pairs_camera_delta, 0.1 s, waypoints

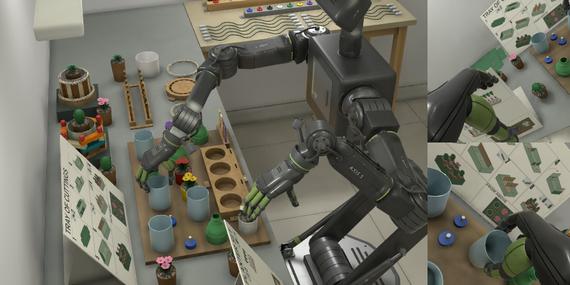R -166 125 1869, 4 81 59, -95 22 -24, 58, tips 15 9 124, 24 81 125, 6 82 125, -10 40 63, -21 39 57. L 139 154 1510, 4 81 59, 98 -15 14, 96, tips 15 12 123, 21 -106 124, 4 -106 125, -13 -107 122, -28 -104 102. Base. Camera 1301, -4 -81 -59

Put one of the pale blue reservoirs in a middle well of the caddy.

R: position x=+8 y=-31 z=-14 grip=-14 thumb thumb_x=+0 thumb_y=+8 thumb_z=+0 index index_x=-1 index_y=-4 index_z=+0 middle middle_x=+0 middle_y=-4 middle_z=+0 ring ring_x=+0 ring_y=+0 ring_z=-2 little little_x=+1 little_y=+0 little_z=-2 | L: position x=+0 y=+0 z=+0 rotation rx=-0.1 ry=+0.0 rz=+0.0 | base forward=+0 left=+1 turn_left=+0.0
